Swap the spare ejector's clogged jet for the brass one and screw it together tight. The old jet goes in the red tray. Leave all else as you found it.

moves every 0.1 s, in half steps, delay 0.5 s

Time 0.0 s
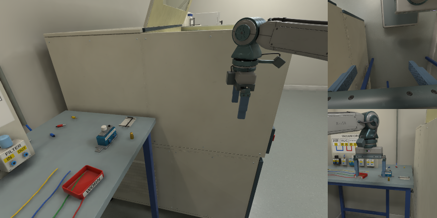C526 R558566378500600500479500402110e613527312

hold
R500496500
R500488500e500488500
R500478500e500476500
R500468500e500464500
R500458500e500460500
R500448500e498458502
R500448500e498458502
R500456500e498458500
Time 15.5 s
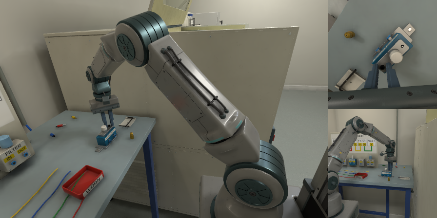C526 R435599415500600500406500466016e487507352

R500500500500604500500
R500500500500606500500
R500500500500588500500
R500500500500556500500
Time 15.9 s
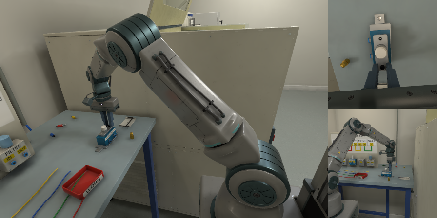C526 R435599415500600500410500543016e483509348

R500500500500528500500
R500500500500510500500
hold
hold
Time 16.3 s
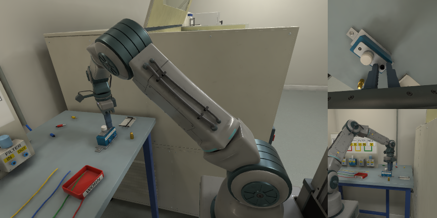C526 R435599415500600500465500594016e479512344

R500500500500500500484
hold
hold
hold
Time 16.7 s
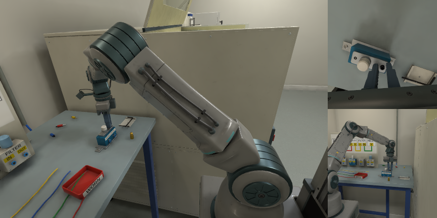C526 R435599415500600500484500599016e478512343

R500500500500476500500
R500500500500434500500
R500500500500406500500
R500500500500396500500
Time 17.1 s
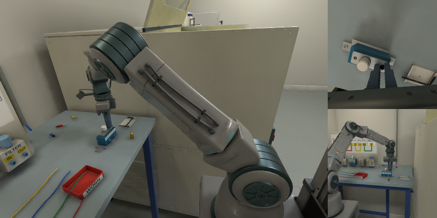C526 R435599415500600500484500599009e478513343

R500500500500394500500e516490518
R500500500498394500500
R500500500500394500500
R500500500500394500500
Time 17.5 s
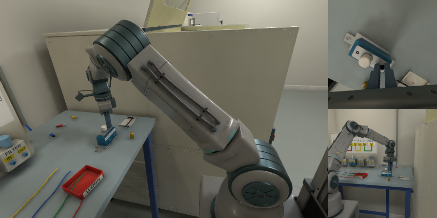C526 R435599415500600500445500584009e481511345

R500500500500396500500
R500500500500396500500
R500500500500394500500
R500500500500394500500
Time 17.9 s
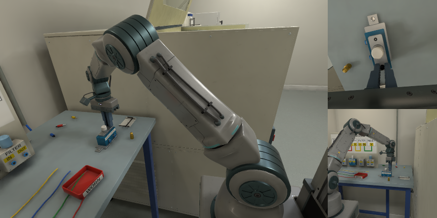C526 R435599415500600500402500520009e485508349

R500500500500396500500
R500500500500396500500
R500500500500394500500
R500500500500394500500
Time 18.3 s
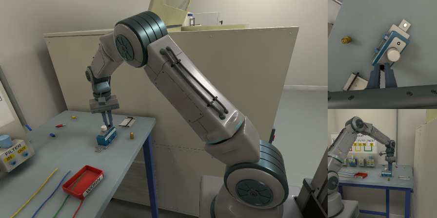C526 R435599415500600500417500444009e489506354

R500500500500394500500
R502500500500394500500
R502500500500396500500
R502500500500396500500
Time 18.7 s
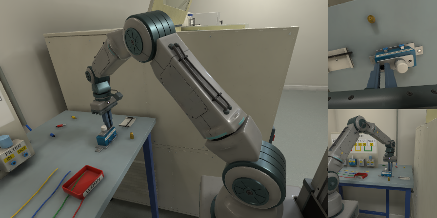C526 R435599415500600500481500402009e494505359

R500500500500394500500
R500502500500394498500
R500502500500394500500
R500502500500396500500
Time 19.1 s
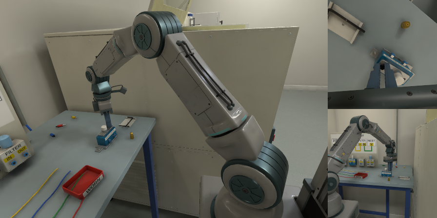C526 R435599415500600500556500417009e498505363

R500502500500396500500
R500502500500394500500
R500502500500412500500
R500500500500444500500
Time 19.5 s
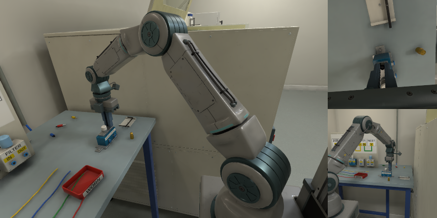C526 R435599415500600500598500482009e501506368

R500500500500472500500
R500500500500490500500
hold
hold
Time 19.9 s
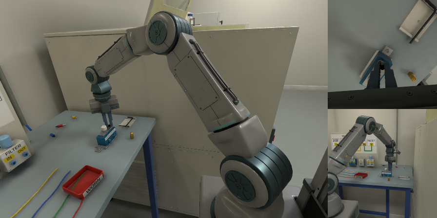C526 R435599415500600500585500553009e505507372

R500500500500500500510
R500500500500500500507
hold
hold
